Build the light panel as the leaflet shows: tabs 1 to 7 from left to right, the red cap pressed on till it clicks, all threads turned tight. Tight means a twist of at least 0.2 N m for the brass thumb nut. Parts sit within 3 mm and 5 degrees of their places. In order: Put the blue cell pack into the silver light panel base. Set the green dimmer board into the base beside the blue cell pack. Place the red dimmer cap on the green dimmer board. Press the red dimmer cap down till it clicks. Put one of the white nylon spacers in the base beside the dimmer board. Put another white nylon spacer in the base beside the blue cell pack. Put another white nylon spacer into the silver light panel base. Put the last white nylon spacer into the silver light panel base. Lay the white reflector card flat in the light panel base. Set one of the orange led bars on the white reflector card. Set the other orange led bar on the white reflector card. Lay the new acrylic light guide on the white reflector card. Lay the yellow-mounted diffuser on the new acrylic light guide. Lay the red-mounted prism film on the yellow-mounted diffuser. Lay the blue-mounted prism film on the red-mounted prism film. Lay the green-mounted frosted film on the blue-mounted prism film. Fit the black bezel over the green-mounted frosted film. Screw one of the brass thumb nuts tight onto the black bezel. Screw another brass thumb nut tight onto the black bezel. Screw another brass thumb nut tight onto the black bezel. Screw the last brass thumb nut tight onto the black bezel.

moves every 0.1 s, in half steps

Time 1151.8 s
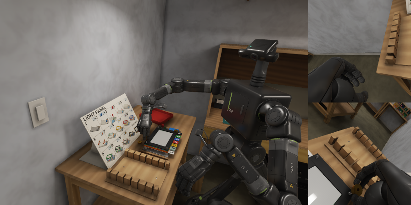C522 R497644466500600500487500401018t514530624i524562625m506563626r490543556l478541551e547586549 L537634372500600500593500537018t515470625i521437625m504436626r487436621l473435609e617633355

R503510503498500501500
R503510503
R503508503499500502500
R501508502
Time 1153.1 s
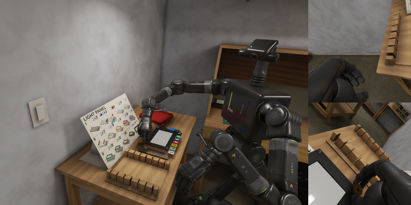C522 R497649467498600498487498401018t514529624i524561625m506562626r490543556l478541551e548590550 L537634372500600500593500537018t515470625i521437625m504436626r487436621l473435609e617633355

hold
hold
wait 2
R501498502500526500500t502516495i499494498m499490495e503478513
R503500503500552500500t502520494i499493498m499489495
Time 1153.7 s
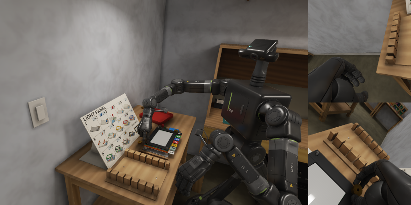C522 R497649467498600498478498403018t514529624i524561625m506562626r490543556l478541551e548588551 L537634372500600500593500537018t515470625i521437625m504436626r487436621l473435609e617633355

R503500503500568500500t503523492i498491497m499487494
R503500503499570498500t502519494i498493498m500489495
R506500502499570498500t503521493i498491497m500487494e502494507
R506500502499570498500t503523492i498490497m500486494e505528505
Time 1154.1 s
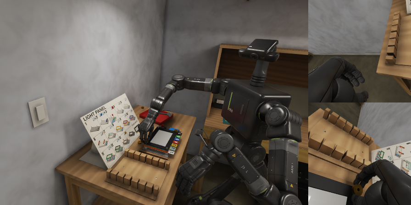C522 R497650467498600499441498419017t514530624i524561625m506563626r490543556l478541551e549582554 L537634372500600500593500537018t515470625i521437625m504436626r487436621l473435609e617633355

R504500501498570499500t504525491i498488496m499484493e506556500
R504500499498586499500e505578483
R506498500499608498500i498489496
R504498499497624497500
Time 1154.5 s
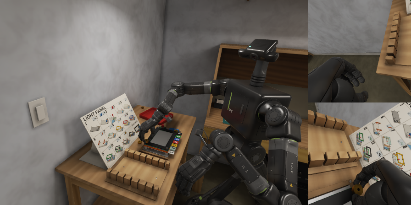C522 R497650467499600498404498473017t514531624i524562625m506563626r490543556l478541551e549594551 L537634372500600500593500537018t515470625i521437625m504436626r487436621l473435609e617633355

R504498499499626498500t504521493i498490497m499486494
R504498499499628498500t501509498i499496499m500494498
R504498499499624498500t499500500i501500500m500501500
R506500500501590498500t500499500i500501500
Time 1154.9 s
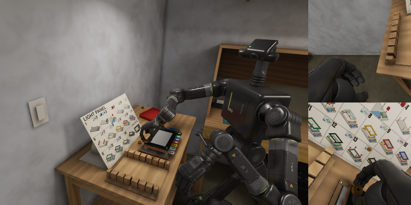C522 R497649466498600497414499552020t513530624i524563626m506565626r490543556l478541551e546600532 L537634372500600500593500537018t515470625i521437625m504436626r487436621l473435609e617633355

R506500500501546498500t500499500i500502500m500501500
R506500502t501497500i499502500m500501500
R505500504501500498500t500495500i500505500m500503499r500500501
R489498503506494502500t501495500i500506500m500504499r500499502l500499504
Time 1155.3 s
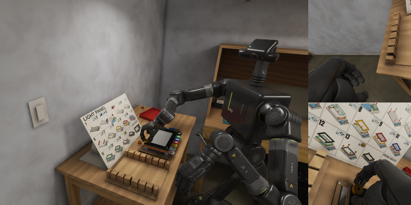C522 R498650466498600498420499560027t513526624i524567626m506569626r490543556l478541551e546601527 L537634372500600500593500537018t515470625i521437625m504436626r487436621l473435609e617633355

R468498504513490506500i500506499m500503498r500498506l500499503
R460496503512488508500i500503499m500501499r500499504l501498506
R465498507507488506500t502501500i499500500r500497504l501499504e494484498
R472498517501488502500t502505500i500499501r500498503l500500503
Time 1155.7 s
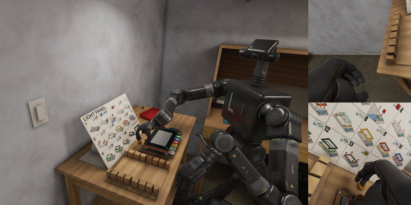C522 R491649466494600504416492554038t515518625i524571625m506571625r490540562l479539557e545599524 L538634371500600500593500537018t515470625i521437625m504436626r487436621l473435609e617633355

R478498525500488500500t501507499r500499503l500500502
R488498528500488500500t499508499m500499501r500500502
R498498531500488500500t496508499r500500502
R508498529500488500500t494506499r500501502l501500501
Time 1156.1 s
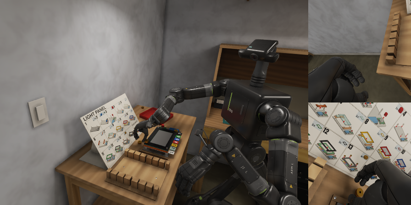C522 R488649470493600504412493547027t521528624i524570626m506570626r490539565l478539559e545598529 L537634371500600500593500537018t515470625i521437625m504436626r487436621l473435609e616633355

R518500524500486500500t492502500
R525500515500486500500t492498500
R528500506501486498500t493495501
R526500495501486498500t495492501
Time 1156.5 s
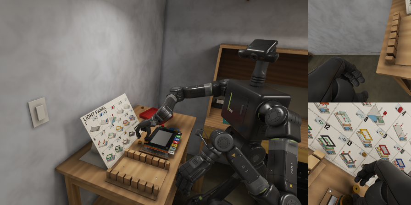C522 R492649473494600503408493539026t511529624i524570626m506570626r490540566l479539560e546598536 L537634372500600500593500537018t515470625i521437625m504436626r487436621l473435609e617634355

R523500486500486500500t498492501
R514500479500486500500t501492501
R509500474498486499500t503492501
R500498471498488499500t506494501
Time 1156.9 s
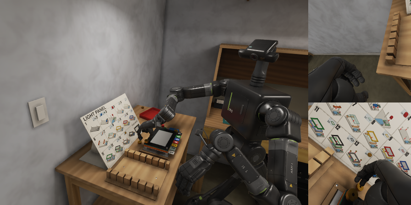C522 R494650469493600503405493530034t507521624i524570626m506570626r490540566l479539560e546599536 L537634372500600500593500537018t515470625i521437625m504436626r487436621l473435609e617633355

R491498473498488499500t508497501
R481496480500488500500t510501501
R474496489499488502500t509505500
R473496501499488502500t507508500
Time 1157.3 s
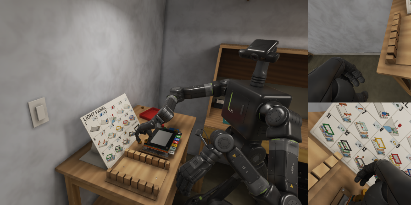C522 R491650465493600502403493522039t517516625i524570626m506570626r490540566l479539560e545598534 L538634371500600500593500537018t515470625i521437625m504436626r487436621l473435609e617633355

R475498510499488502500t504510499
R480498519500488500500t500509499
R489496524500488500500t497507499e503488528
R498496529500488500500t495506499
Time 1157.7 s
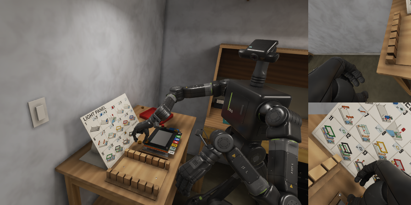C522 R488649467493600501401493514028t523527624i524570626m506570626r490540566l479539560e546597536 L537634371500600500593500537018t515470625i521437625m504436626r487436621l473435609e617633355

R507496529500486500500t493503499
R516500523500486500500t492499500
R524500517500486500500t492495501
R528502506500488500500t493492501
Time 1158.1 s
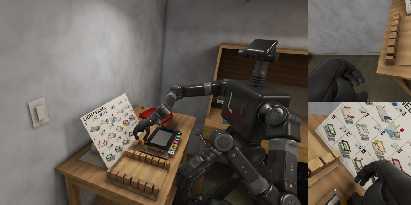C522 R490649471493600501400493505022t515533622i524570626m506570626r490540566l479539560e547596543 L537634372500600500593500537018t515470625i521437625m504436626r487436621l473435609e617634355

R528502495500488500500t495489502
R525502484500486500500t498488502
R520500479500486500500t501488502
R512500480500490500500t504491502
